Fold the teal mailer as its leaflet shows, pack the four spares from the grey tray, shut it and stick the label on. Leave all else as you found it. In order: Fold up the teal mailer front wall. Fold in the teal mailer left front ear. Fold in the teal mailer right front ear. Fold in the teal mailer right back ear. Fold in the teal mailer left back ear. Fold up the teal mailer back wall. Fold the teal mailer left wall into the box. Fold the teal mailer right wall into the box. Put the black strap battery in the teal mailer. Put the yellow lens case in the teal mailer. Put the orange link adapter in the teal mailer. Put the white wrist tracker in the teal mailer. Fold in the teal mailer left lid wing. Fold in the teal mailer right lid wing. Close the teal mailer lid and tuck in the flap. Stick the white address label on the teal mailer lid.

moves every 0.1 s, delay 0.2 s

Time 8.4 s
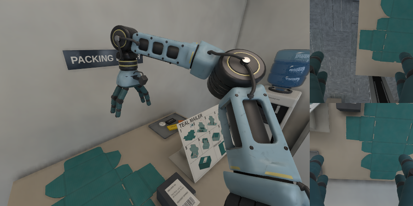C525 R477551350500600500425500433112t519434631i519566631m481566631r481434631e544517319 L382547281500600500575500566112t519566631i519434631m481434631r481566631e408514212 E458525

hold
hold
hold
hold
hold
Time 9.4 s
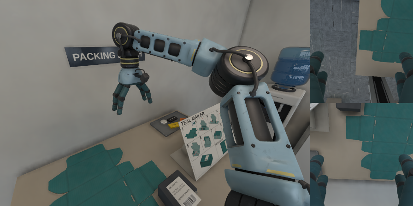C527 R481551351500600500424500435112t519434631i519566631m481566631r481434631e547516317 L383546284500600500577500564112t519566631i519434631m481434631r481566631e408513214 E460527

E565587
E542557
hold
hold
hold
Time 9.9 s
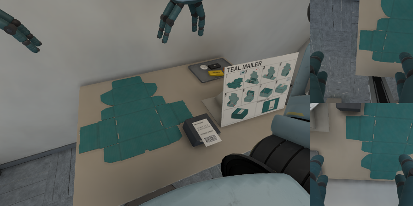C553 R522540354500600500407500463112t519434631i519566631m481566631r481434631e574505301 L409536322500600500593500536112t519566631i519434631m481434631r481566631e409502248 E478552

hold
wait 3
R500500498500500501500
R498502498501500504500
R496505498501501509500
R493507498501501514500e517508498
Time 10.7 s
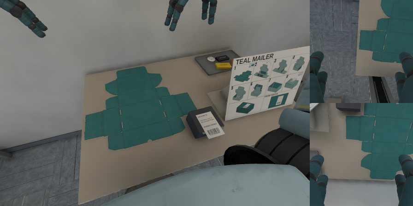C555 R526540354500600500406500466112t519434631i519566631m481566631r481434631e576504300 L411535325500600500594500534112t519566631i519434631m481434631r481566631e410502251 E480554

R490508497501502520500e524511496
R486508495501502526500e530515493
R480507491501503533500e537521491
R472504485500502539500e541528490
R462499478499498546500e542534490
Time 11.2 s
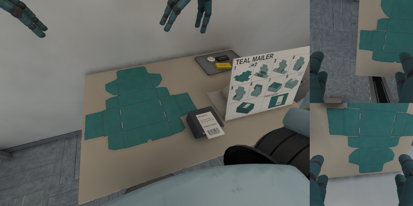C555 R521543354475597502408477468112t519434631i519566631m481566631r481434631e584508298 L411535325500600500594500534112t519566631i519434631m481434631r481566631e410501251 E480554

R452494470499491552500e538538492
R444491467503484554500e528537497
R444491470508481550500e517531502
R449495478514482543500e506524508
R455501486518486537500e499519512
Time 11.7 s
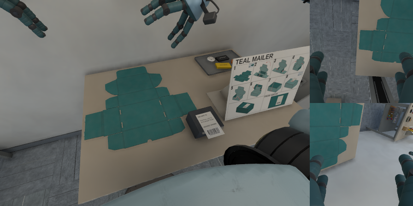C555 R502542344421561496446426460112t519434631i519566631m481566631r481434631e599521294 L411535325500600500594500534112t519566631i519434631m481434631r481566631e410502252 E480554

R460508494520492531500e494515514
R465516501522498526500e492515515
R469525507522504521500e490515516
R473536511522509514500e489516517
R476547515521514507500e490517516
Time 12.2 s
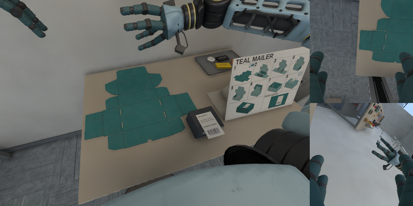C555 R484543340402520492491425434112t519434631i519566631m481566631r481434631e600528298 L411535325500600500594500534112t519566631i519434631m481434631r481566631e410502251 E480554

R481559519520518498500e487518517
R487572524518521488500e488520516
R498586533514525475500
R512594540506527463500e484520516
R527589543497528457500e484514514
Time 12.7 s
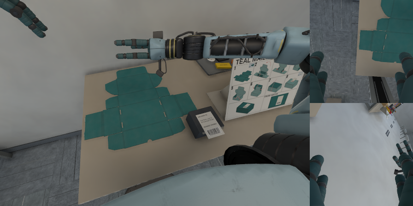C555 R475564349403516517477446419112t519434631i519566631m481566631r481434631e596535305 L411535325500600500594500534112t519566631i519434631m481434631r481566631e410502251 E480554

R540577538487527455500e485509512
R548560528481526458500e485508511
R552545517478524462500e487505509
R552533505476521465500e487506509
R548524494475517469500e487503508
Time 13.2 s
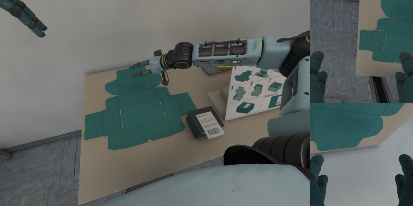C555 R489598366439566544425469442112t519434631i519566631m481566631r481434631e590541310 L411535325500600500594500534112t519566631i519434631m481434631r481566631e410502251 E480554

R543516485475513472500e487504508
R538510479475510475500e488503507
R533504476477507478500e488503507
R528500475479505482500e490505506
R522497477482503485500
